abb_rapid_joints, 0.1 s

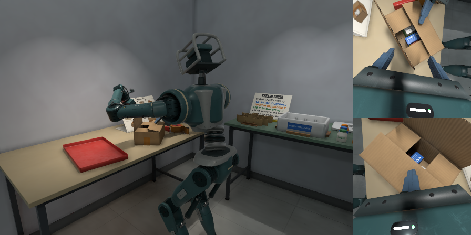R joints 77 50 -86 102 101 -44 -50, 502 -92 131, 22 67 -71, 97 -5 25, 0. L joints 80 31 -64 78 -77 86 -49, 536 76 230, -4 -56 -83, -100 9 -1, 90. Torso joints 357. Base. Camera -641 993 552, 63 -74 -24, -76 -65 0
T_ROB_R: MoveAbsJ [76.9,50.4,-86.3,102.2,100.8,-44.3,-50.1], vmax, fine, tool0;
T_ROB_R: g_MoveTo 0.0;
T_ROB_L: MoveAbsJ [80.0,31.0,-64.0,78.1,-77.4,85.6,-49.0], vmax, fine, tool0;
T_ROB_L: g_MoveTo 89.5;
Set_torso [356.9];
Set_base [0.0,0.0,0.0];

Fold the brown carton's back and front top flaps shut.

T_ROB_R: MoveAbsJ [76.7,50.3,-86.6,102.1,100.8,-44.7,-50.2], vmax, fine, tool0;
T_ROB_L: MoveAbsJ [75.6,33.0,-64.4,81.4,-78.7,81.2,-47.9], vmax, fine, tool0;
Set_base [0.1,0.1,0.0];
